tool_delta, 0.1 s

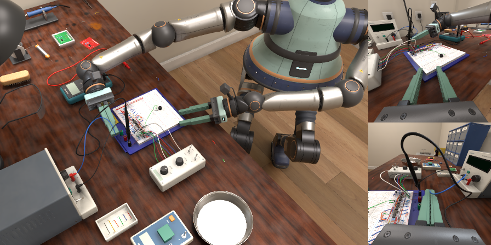R -189 763 595, 45 28 -85, -88 0 -47, 1. L 16 797 683, -96 28 -5, -6 0 100, 36. Camera 817, 2 77 64, 100 -2 0

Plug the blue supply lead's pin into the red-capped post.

R498498504501508500499 L487498502501496499500
